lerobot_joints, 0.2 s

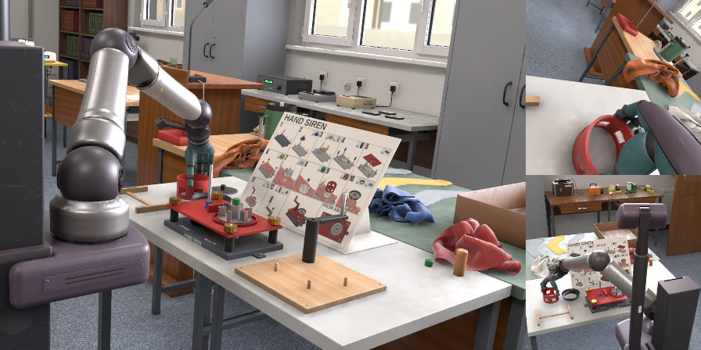R joints -57 52 -34 74 62 34 -53, 564 441 40, 0 0 -100, 63 77 0, 93, tips 15 -8 124, 21 100 125, 4 100 125, -12 96 122, -28 105 102. Torso joints 589. Base. Camera -405 -1067 489, 61 75 -23, 78 -61 8
{"j1.pos": -57.1, "j2.pos": 52.0, "j3.pos": -33.6, "j4.pos": 73.5, "j5.pos": 62.2, "j6.pos": 34.1, "j7.pos": -53.0, "grip.pos": 97, "thumb_x.pos": 15.2, "thumb_y.pos": -8.1, "thumb_z.pos": 124.0, "index_x.pos": 20.9, "index_y.pos": 100.3, "index_z.pos": 125.5, "middle_x.pos": 3.8, "middle_y.pos": 100.3, "middle_z.pos": 125.2, "ring_x.pos": -12.2, "ring_y.pos": 96.2, "ring_z.pos": 121.8, "little_x.pos": -28.2, "little_y.pos": 105.1, "little_z.pos": 101.7, "t1.pos": 589.4, "forward.pos": 0.0, "left.pos": 0.0, "turn_left.pos": 0.0}

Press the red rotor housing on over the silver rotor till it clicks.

{"j1.pos": -57.1, "j2.pos": 52.0, "j3.pos": -33.7, "j4.pos": 73.5, "j5.pos": 62.2, "j6.pos": 34.2, "j7.pos": -52.9, "grip.pos": 78, "thumb_x.pos": 16.2, "thumb_y.pos": 25.9, "thumb_z.pos": 125.9, "index_x.pos": 20.9, "index_y.pos": 83.3, "index_z.pos": 127.5, "middle_x.pos": 3.8, "middle_y.pos": 91.3, "middle_z.pos": 125.2, "ring_x.pos": -12.2, "ring_y.pos": 94.4, "ring_z.pos": 121.8, "little_x.pos": -28.3, "little_y.pos": 104.2, "little_z.pos": 101.7, "t1.pos": 589.4, "forward.pos": 0.0, "left.pos": 0.1, "turn_left.pos": 0.0}
